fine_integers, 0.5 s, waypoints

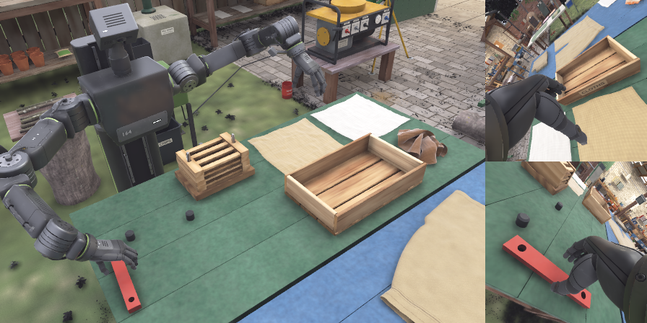R 584 -302 50, 0 0 -100, 13 99 0, 51, tips 12 8 105, 18 71 106, 3 71 105, -10 72 102, -23 73 92. L 477 454 251, 0 -1 -100, -98 -21 0, 81, tips 13 10 103, 18 -89 104, 3 -90 105, -11 -90 102, -24 -88 86. Base. Camera 1329 -387 858, -67 44 -60, 59 80 -6
58443,-30234,5049,-1976,-31320,-32,5088,1245,776,10458,1757,7124,10564,345,7125,10534,-1010,7202,10180,-2332,7340,9177,47716,45445,25099,24378,-19725,75,8060,1267,1035,10330,1773,-8906,10425,334,-8956,10524,-1053,-9011,10210,-2366,-8790,8572,0,0,0

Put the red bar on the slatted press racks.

58576,-30335,1368,-1984,-31329,-24,5126,1215,714,10454,1753,7144,10564,345,7064,10532,-1014,7183,10179,-2286,7342,9156,47722,45455,25091,24367,-19717,78,8060,1267,1035,10330,1773,-8906,10425,334,-8956,10524,-1053,-9011,10210,-2366,-8790,8572,26,12,0
